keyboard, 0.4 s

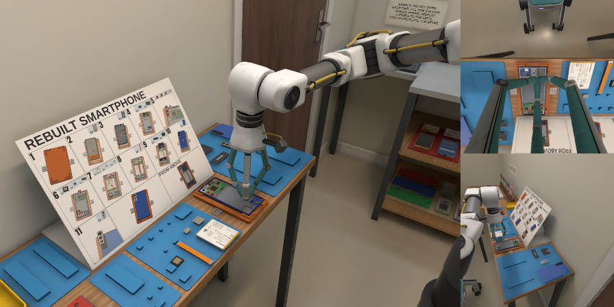R 45 563 685, 0 100 0, -91 0 -42, 0, tips 0 -5 200, 5 3 200, -5 3 200. Base. Camera 612, 1 54 84, 100 -1 0

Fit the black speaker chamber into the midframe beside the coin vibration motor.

> a44 r6 s54 i2 q11 l4 z26 thumb 0 -22 2 index 21 12 3 middle -19 11 2
